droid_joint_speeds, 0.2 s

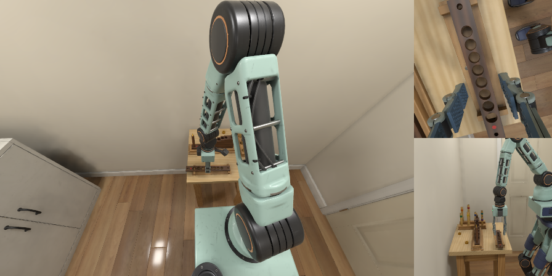R joints -14 34 5 134 -14 12 -56, 351 106 69, 1 0 -100, -100 4 -1, 52. Torso joints 410. Base. Camera -5 131 760, 62 -4 -78, -6 -100 0

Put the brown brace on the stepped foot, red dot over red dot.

[-0.02, 0.14, -0.04, -0.06, -0.03, -0.08, 0.01, 0.63, 0.000, 0.000, 0.000, 0.00]
